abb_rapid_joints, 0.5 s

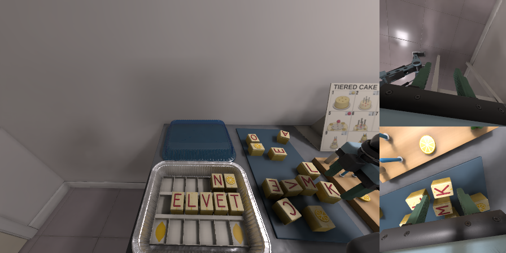R joints 133 102 -95 126 -89 96 -44, 327 -486 86, 0 0 -100, -93 37 0, 61. L joints 127 85 -75 131 103 -104 -54, 354 382 159, 1 -1 -100, 98 -19 1, 50. Torso joints 341. Base. Head -10 38. Camera 220 -16 453, 77 -14 -62, -18 -98 0
T_ROB_R: MoveAbsJ [132.9,102.4,-95.4,126.3,-88.7,95.7,-44.1], vmax, fine, tool0;
T_ROB_R: g_MoveTo 60.8;
T_ROB_L: MoveAbsJ [126.6,85.4,-75.4,131.1,103.3,-103.8,-53.7], vmax, fine, tool0;
T_ROB_L: g_MoveTo 49.8;
Set_torso [340.5];
Set_base [0.0,0.0,0.0];
Set_head [-10.5,38.3];

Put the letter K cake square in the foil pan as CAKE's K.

T_ROB_R: MoveAbsJ [131.5,102.7,-96.5,126.3,-90.0,93.6,-44.0], vmax, fine, tool0;
T_ROB_L: MoveAbsJ [126.5,85.3,-75.4,131.1,103.3,-103.8,-53.7], vmax, fine, tool0;
